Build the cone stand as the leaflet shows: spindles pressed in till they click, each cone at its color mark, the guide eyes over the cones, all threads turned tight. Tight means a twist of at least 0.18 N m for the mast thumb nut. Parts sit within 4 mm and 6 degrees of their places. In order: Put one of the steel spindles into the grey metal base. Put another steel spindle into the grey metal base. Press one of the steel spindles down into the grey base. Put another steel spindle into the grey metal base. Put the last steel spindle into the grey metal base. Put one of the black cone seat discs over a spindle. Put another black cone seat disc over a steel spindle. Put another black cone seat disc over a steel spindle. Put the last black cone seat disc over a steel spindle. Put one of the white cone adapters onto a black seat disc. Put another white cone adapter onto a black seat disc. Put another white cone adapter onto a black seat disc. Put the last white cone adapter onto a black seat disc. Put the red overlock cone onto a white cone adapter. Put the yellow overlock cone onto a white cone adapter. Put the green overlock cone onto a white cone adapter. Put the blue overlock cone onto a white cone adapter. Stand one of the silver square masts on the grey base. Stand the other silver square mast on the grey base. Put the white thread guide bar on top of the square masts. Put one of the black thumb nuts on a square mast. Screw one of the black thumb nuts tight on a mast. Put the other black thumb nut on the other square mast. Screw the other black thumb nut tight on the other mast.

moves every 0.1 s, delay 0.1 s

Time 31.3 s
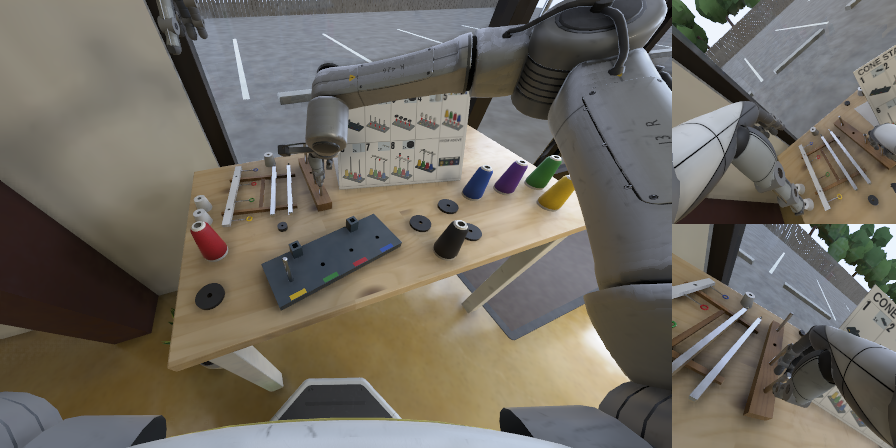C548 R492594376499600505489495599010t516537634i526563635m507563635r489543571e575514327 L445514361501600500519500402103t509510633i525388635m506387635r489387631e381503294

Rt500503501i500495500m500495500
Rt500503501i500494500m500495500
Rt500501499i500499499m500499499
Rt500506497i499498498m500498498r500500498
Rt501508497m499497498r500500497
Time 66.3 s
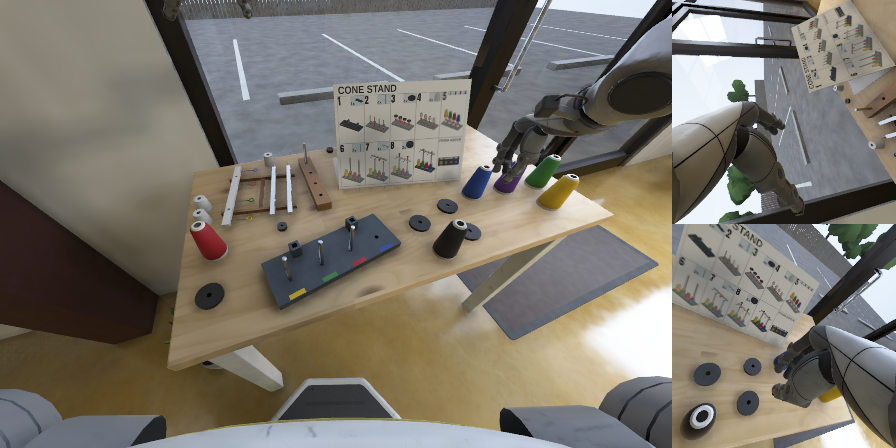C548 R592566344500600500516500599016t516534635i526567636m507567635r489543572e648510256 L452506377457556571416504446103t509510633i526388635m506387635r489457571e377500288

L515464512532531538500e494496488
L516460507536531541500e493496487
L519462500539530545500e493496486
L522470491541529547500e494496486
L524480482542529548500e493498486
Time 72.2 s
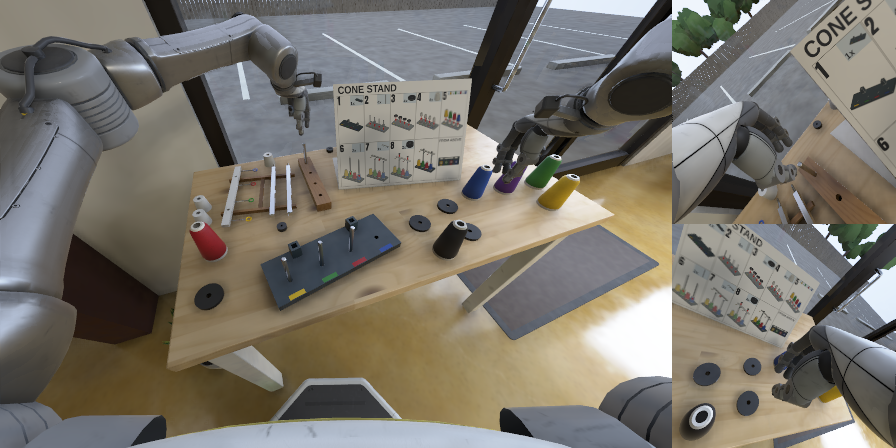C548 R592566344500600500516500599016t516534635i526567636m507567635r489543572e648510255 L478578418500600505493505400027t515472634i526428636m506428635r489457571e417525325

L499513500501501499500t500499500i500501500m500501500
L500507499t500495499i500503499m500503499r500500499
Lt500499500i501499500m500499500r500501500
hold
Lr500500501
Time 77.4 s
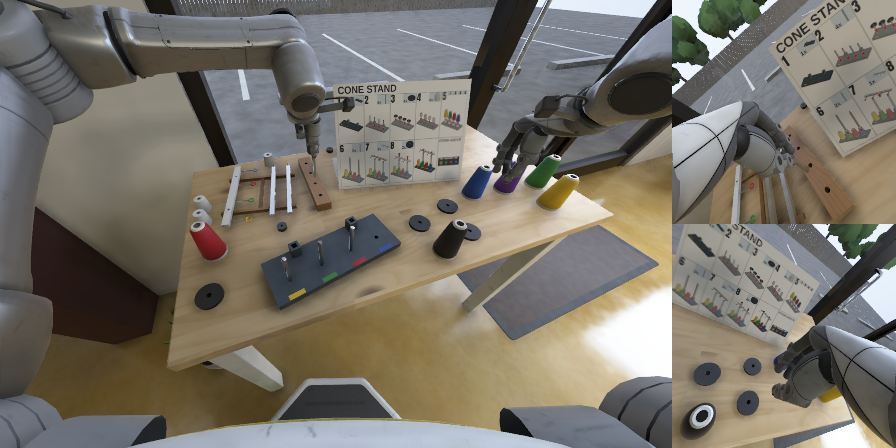C548 R592566344500600500516500599016t516534635i526567636m507567635r489543572e648510256 L490577381500600507516507402000t517457634i525443635m507440635r489453560e413513321

L530499455499491500500t499490496
L533500457499492500500t498490496
L536500460499492500500t498490496
L538500462499491501500t498490496
L540500464499491501500t498490497i499502499
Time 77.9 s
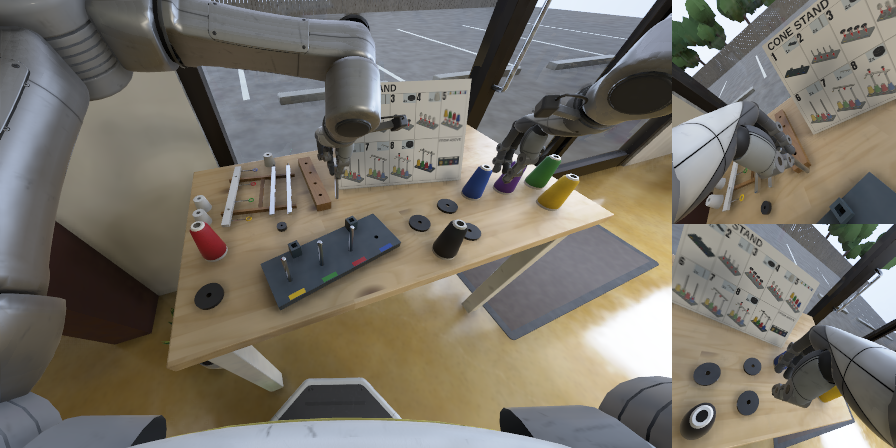C548 R592566344500600500516500599016t516534635i526567636m507567635r489543572e648510256 L506576358499600506532506405000t517457634i526444635m507440635r489453560e431506323

L540500465499492500500t498490497
L536505467499493500500t498490497e550498497
L531511472500493500500t498490496e548495493
L522516480500494500500t498490496e537502496
L511519489500496500500t498490496e521510501
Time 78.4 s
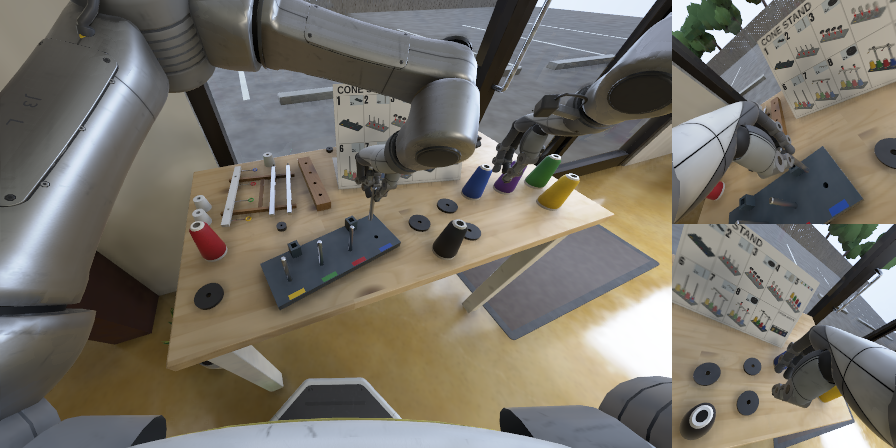C548 R592566344500600500516500599016t516534635i526567636m507567635r489543572e648510256 L525578341497600505545506411000t517457634i525443635m507440635r489453560e458504322

L502517496500497499500t498490497e510511503
L499512499t497492498i500501500
L499506499t497494498m499507497
Lt497494498
Lt497493498
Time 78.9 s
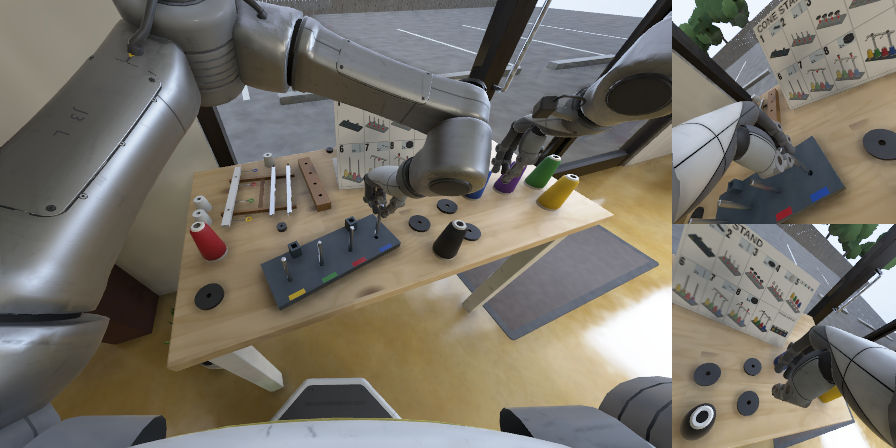C548 R591566344500600500516500599016t516534635i526567636m507567635r489543572e648510256 L530587337497600505550506414000t517457634i525443635m507440635r489453560e464508323

L499499499t497493498m500506497
Lt497493497
L499500499t497492497
L499502499t497492497
L500503499t497492498
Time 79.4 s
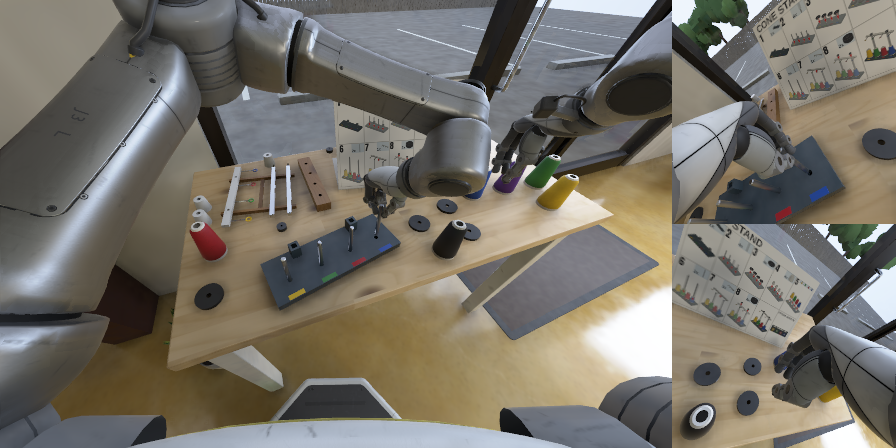C548 R592566344500600500516500599016t516534635i526567636m507567635r489543572e648510256 L530587337497600505550506414000t517458634i525443635m506440635r489453560e464508323

L500504499t497492497
L499504499t497491497
L499503499500500500500t497491497m500507496
L499503499t497491497i500502499
L499503499t497491497
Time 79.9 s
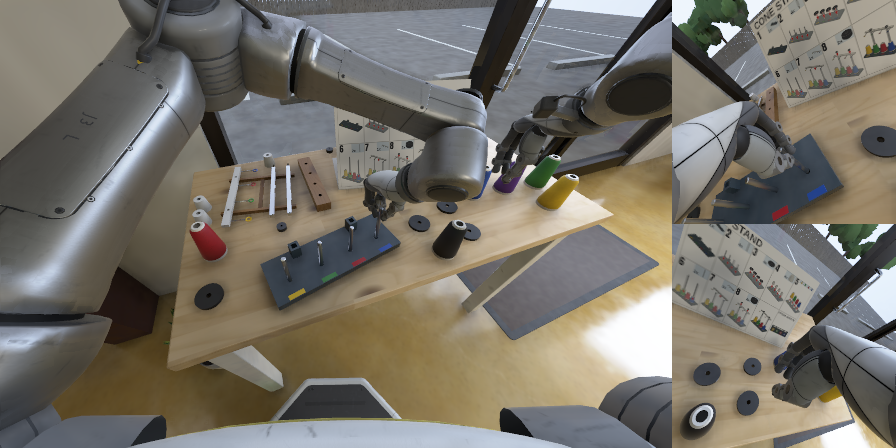C548 R592566344500600500516500599016t516534635i526567636m507567635r489543572e648510256 L530590337497600505550506414000t517457634i526443635m506440635r489453560e465510323

L499503499t497491497
L499503499t496491497
L499503498t496490497i499501500m499508497
L499502498t496490497
L499501498t496490496m500508496
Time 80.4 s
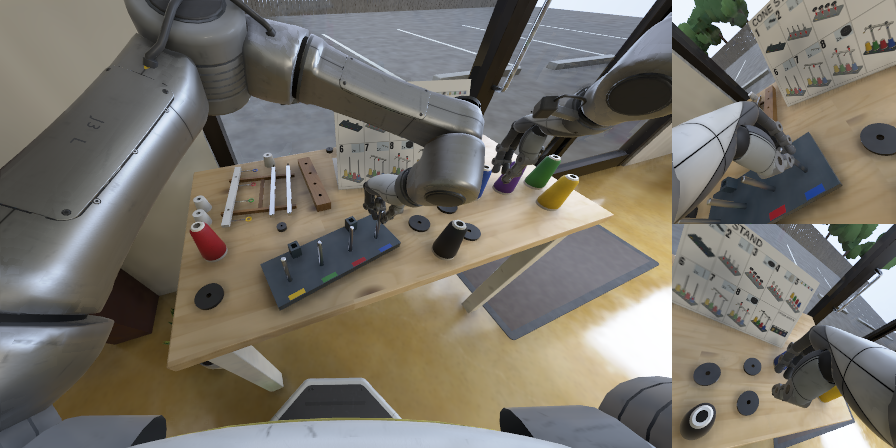C548 R592566344500600500516500599016t516534635i526567636m507567635r489543572e648510256 L530592337497600505550506414000t517457634i526444635m506440635r489453560e465511324

Lt496490496i499503499
Lt496490497m500509496
Lt496489497
Lt496489496
Lt497482493i499506498m499512494
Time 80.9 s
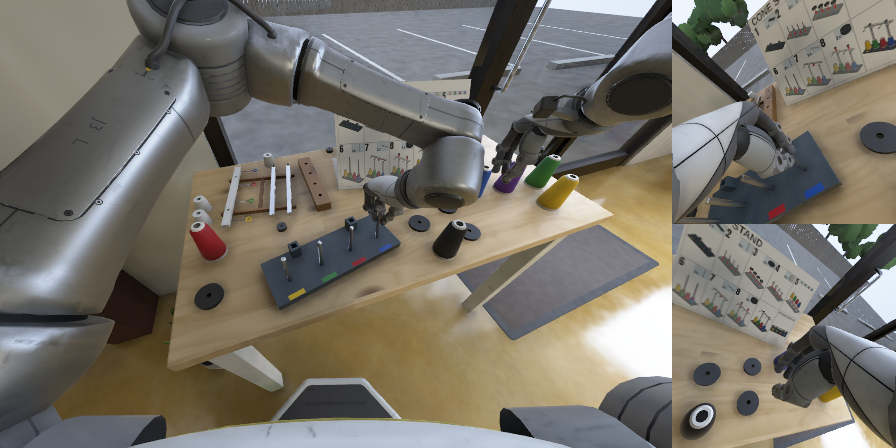C548 R592566344500600500516500599016t516534635i526567636m507567635r489543572e648510256 L530593337497600505550506414000t517457634i525444635m507441636r489453560e465512324

L499500499t498477490i498508497m499514492
L499502499t498478490
L499503499t502477490i498509496m500513493
L499504499t502478490i498508496
L499505499t502479491
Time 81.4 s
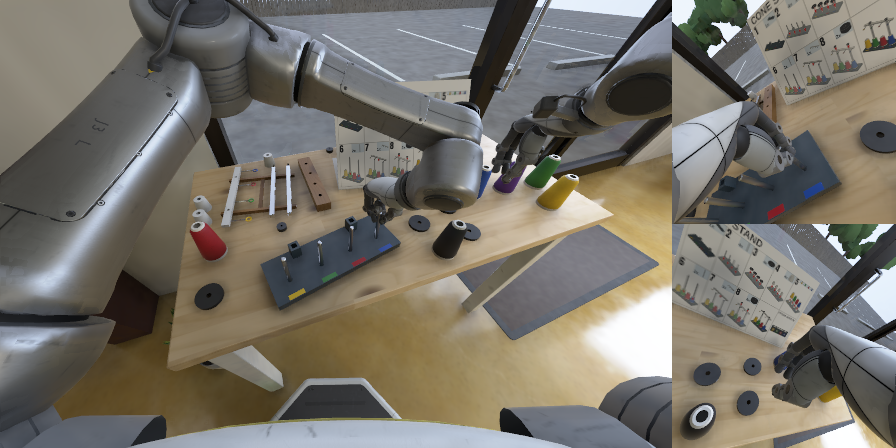C548 R592566344500600500516500599016t516534635i526567636m507567635r489543572e648510256 L530594337497600505550506414000t518454633i525447634m506440635r489453560e466512324

L499506499t502479491
L499508499t502479491
L499509500t502478490
L499510501t502478490
L499510501t502479490
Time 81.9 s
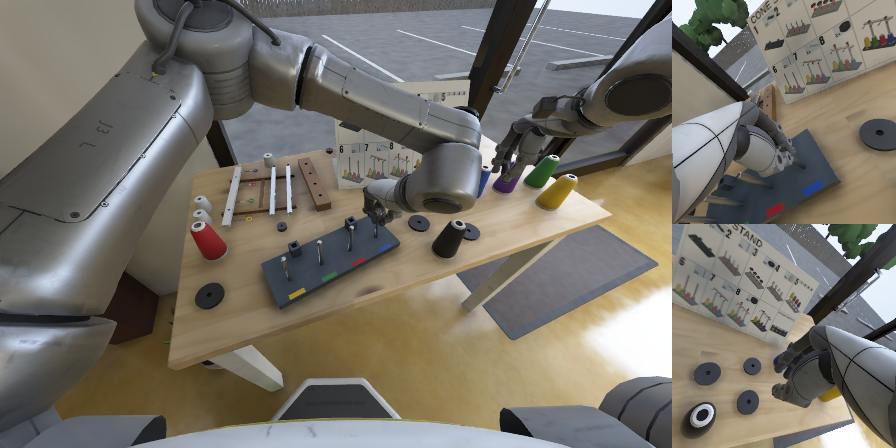C548 R592566345500600500516500599016t516534635i526567636m507567635r489543572e648510257 L530595337497600506550506414000t518454633i525447633m506441635r489453560e466513325

L499508501t502479491m500508497
L498508502t502479491
L498507502t502480491
Lt502479491
Lt502479491
Lt502479491
R500494498500502500500 L499505502t501484493i498503499m500502499r500501501
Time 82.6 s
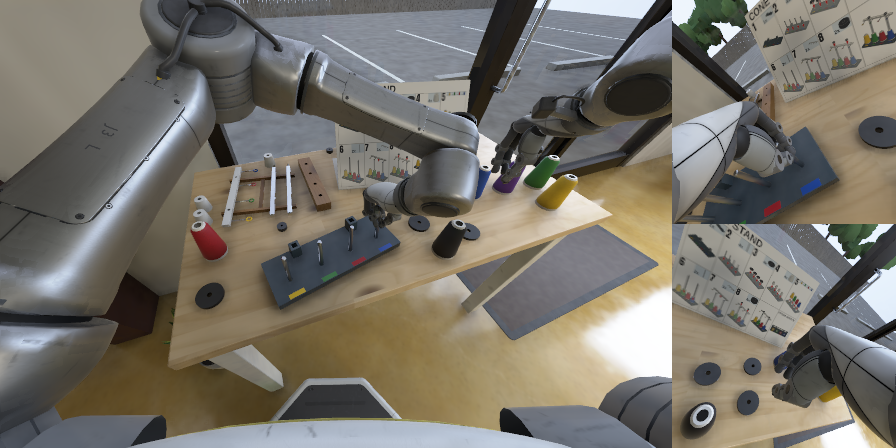C548 R592566345500600500516500599016t516534635i526567636m507567635r489543572e648510257 L530596337497600505550506414000t518453633i525447634m506447632r489453560e466514325

R502484494500505500500 L499503502t498504499i501489502m500486503r500502504
R503474489500509500500 L499502502t495526502i503471503m501469504r500503507
R504465485500511500500 L498500502t494533502i502469503m501464504r500501506
R505460483500513499500 L498493502t495530501i499472500m501467502r500501506
R505458482500514499500 L499483499t498515499m500488499r500501505
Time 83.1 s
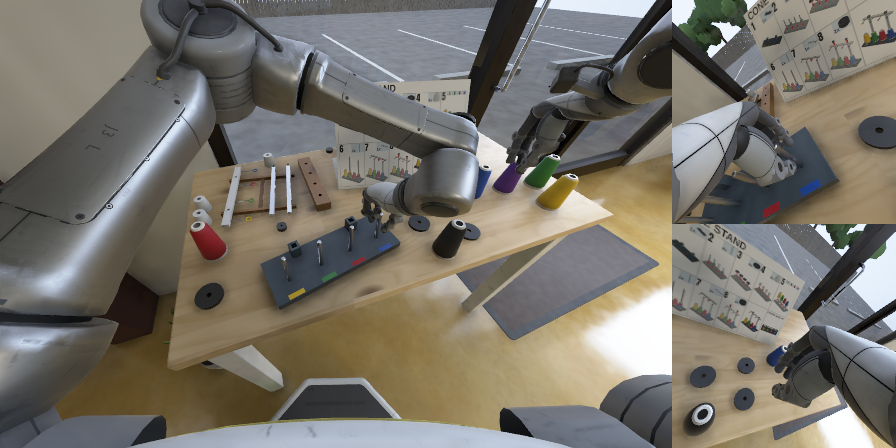C548 R593558341499600500526500597016t516534635i526567636m507567635r489543572e648509254 L530597337497600505550506414022t516467634i527429636m507428635r489456566e466514325

R505461483500512500500 L503474499500501500500i499494499m500498500
R504468486499510500500 L509466503499503500500i500499500m500502500r500500501
R503477490499508499500 L520473510499505499500
R501484493499505499500 L532493516499506499500
R500491496 L539510519499506499500
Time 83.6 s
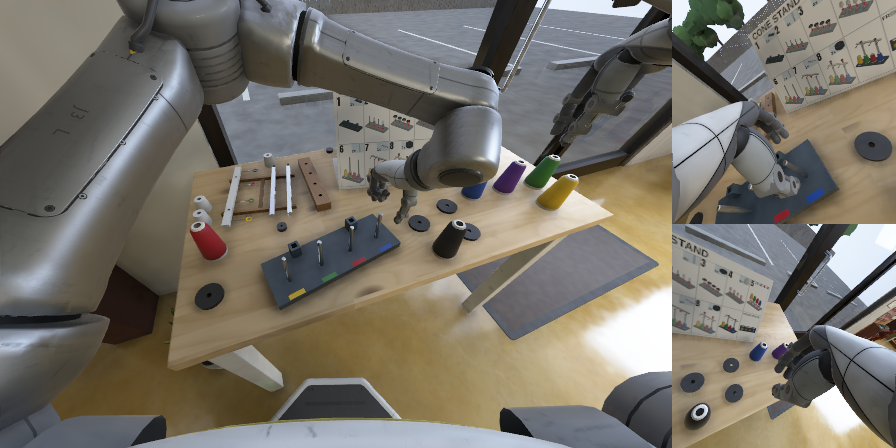C548 R596539333499600500546500589016t516535635i526567636m507567635r489543572e647506252 L533585339498600504547505412063t512489634i526410635m507410635r489457571e466507322

R500496498500501500500 L542516520499506499500
L541519519499506499500
L538523518499506499500
L530525515500505498500
L520526509500504498500
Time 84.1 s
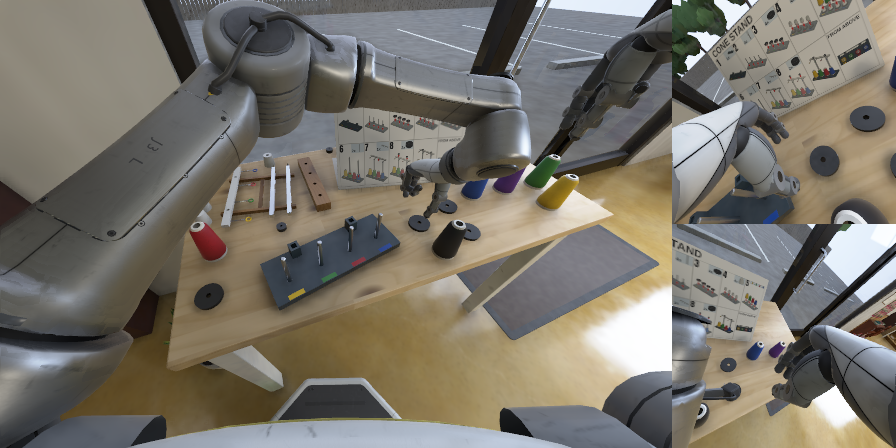C548 R596536332499600500549500587016t516535635i526567636m507567635r489543572e647505252 L556593350498600500537501407063t512489634i526410635m507410635r489457571e483518319

L510524504500504498500
L503518501
L499511499501501499500
L499504498
hold
